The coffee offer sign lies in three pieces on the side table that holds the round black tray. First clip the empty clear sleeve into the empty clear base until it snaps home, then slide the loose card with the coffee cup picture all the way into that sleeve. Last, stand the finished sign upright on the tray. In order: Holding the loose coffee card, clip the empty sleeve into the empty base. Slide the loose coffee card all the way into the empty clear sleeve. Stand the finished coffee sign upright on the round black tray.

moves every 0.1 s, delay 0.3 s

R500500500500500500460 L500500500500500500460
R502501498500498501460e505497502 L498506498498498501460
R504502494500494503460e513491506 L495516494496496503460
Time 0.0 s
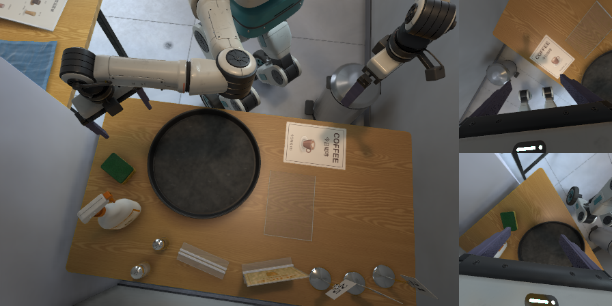C574 R429691329500600500581500559128e502638333 L590679344500600500419500441128e612623414

R508503491499489505500e519494508 L493526490493493505460
R510505488499486507460e523503508 L491534487491491506460
R510506486499485508460 L489538485489490507460
R510506486499484508460 L488539485489489508460
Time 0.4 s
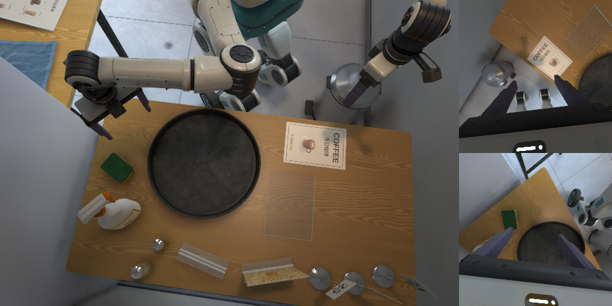C574 R430691328497600500577502564107e505636334 L588683342497600496422495437089e614624415

R511505486499484508460 L489539485489489508460
R511505486499484508460 L490539485489489508471e515518505
R511505485499484507469 L489538485489490508500
R511505485499485507500 L489538485489490508500
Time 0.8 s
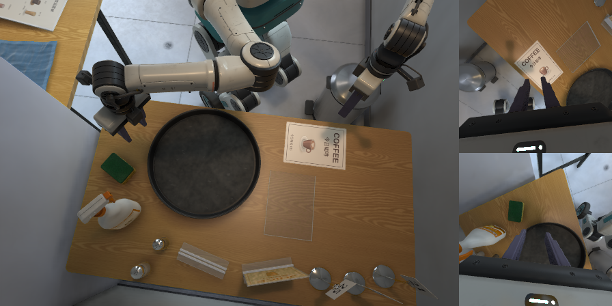C574 R434694322486599496559511580039e515639338 L583700336488597479435477428018e623632417

R511505485499485508500 L490538484489489507500
R512505486499484508500e518517511 L490538484488489507500
R512505485499484507500e517518511 L490537485488489507500
R511505485499484507500e517516512 L491536485489489507500
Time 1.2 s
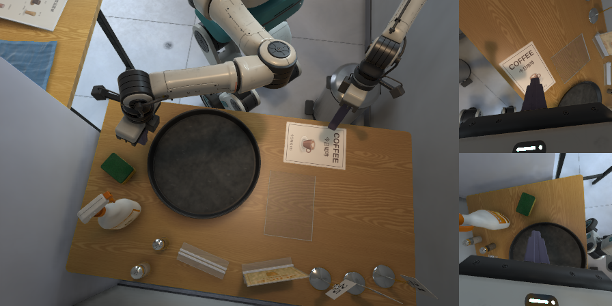C574 R439696315476597491537518591000e525644342 L578717329481591462451458424000e628641418

R511505485499484508500 L491531487491491507500
R512505485499484508500 L493524490493493506500e497518496
R513505485499484507500 L497514494495496503500
R512505485499485507500 L499506497
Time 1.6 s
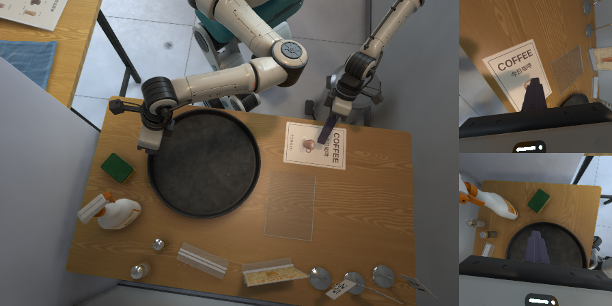C574 R444698308468593483511521597000e533651347 L574733323480581445469441425000e628650417

R512504485499485508500 L500501499499499500500
R512505485499485508500
R510504486499486506500
R508503489499489505500
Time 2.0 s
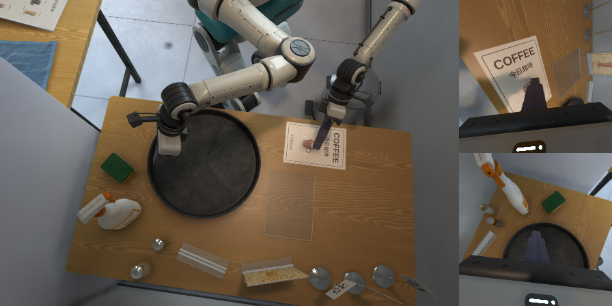C574 R449700302462589474485522596000e539656352 L572739320479577439475436428000e627656416

R505502494499493503500
R503501498
hold
hold
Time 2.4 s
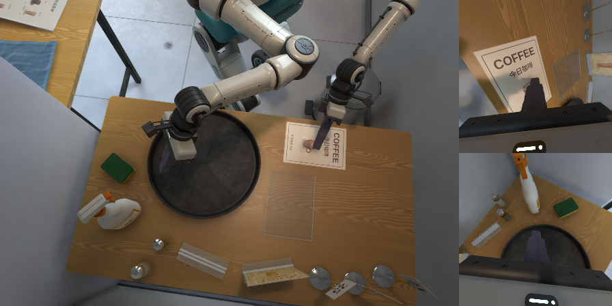C574 R453702296460585466465521591000e543661357 L572739320479576439475436428000e628656416

hold
L500502500
L500504500
L500505500
L500505500
L500504500
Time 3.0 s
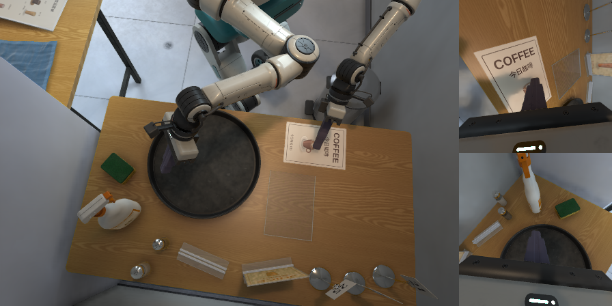C574 R453702296460585465464521591000e543661357 L572739320479576439475436428000e628656416

L500504500
L500505500
L499505501
L500507501
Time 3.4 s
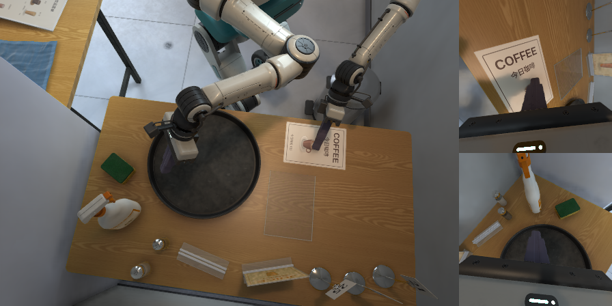C574 R453702296460585465464521591000e543661357 L572741320479576439475436428000e627658416

L500500500
hold
hold
hold
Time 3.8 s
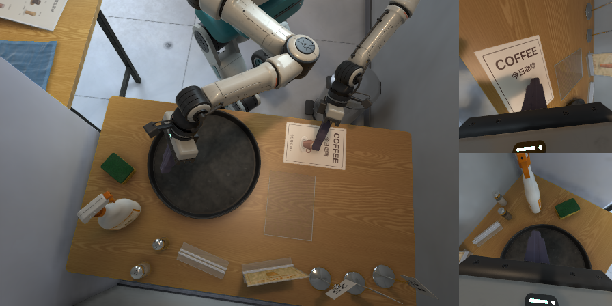C574 R453702296460585465464521591000e543661357 L572741320479576438475435428000e627659416

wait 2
L500502502
L500503504
L501503510
L502503518
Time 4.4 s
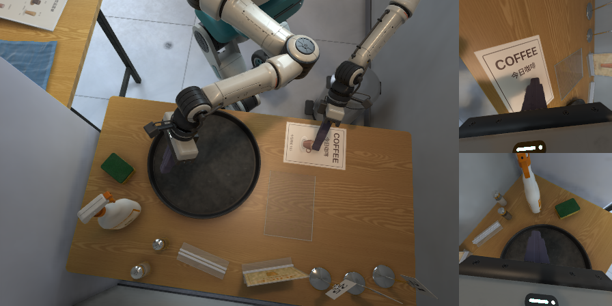C574 R453702296460585465464521591000e543661357 L572741320479576439475436428000e627659416

L504503527
L504503532
L504503530e516499516
L504503524
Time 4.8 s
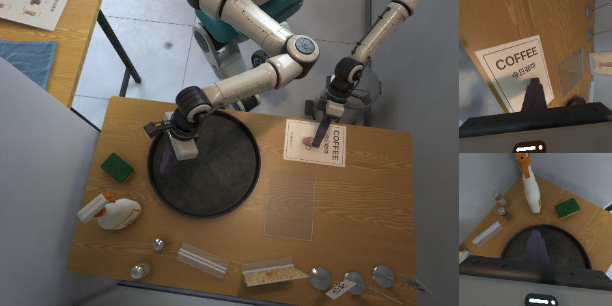C574 R453702296460585465464521591000e543661357 L573741324479576438475435428000e630659419

L503501514
L501499506
L501495501
L500490500
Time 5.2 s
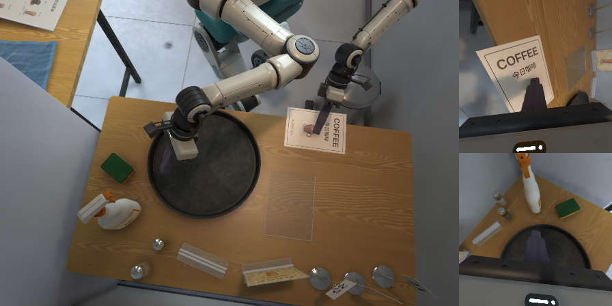C574 R453702296460585465464521591000e543661357 L575741336479576438475435428000e638660426

hold
L500497500
hold
hold
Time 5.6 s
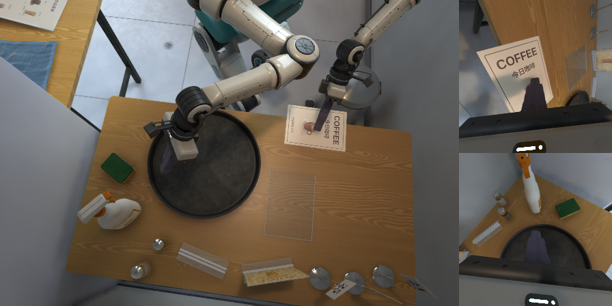C574 R453702296460585465464521591000e543661357 L575739337479576439475435428000e638658426

R502501496501496502500 L507501505496499501500
R504502491503492505500 L514501510491498502500
R506502487504488508500 L520501516487497504500e523542544
R506503485504486509500 L523501518484496504500e522555559
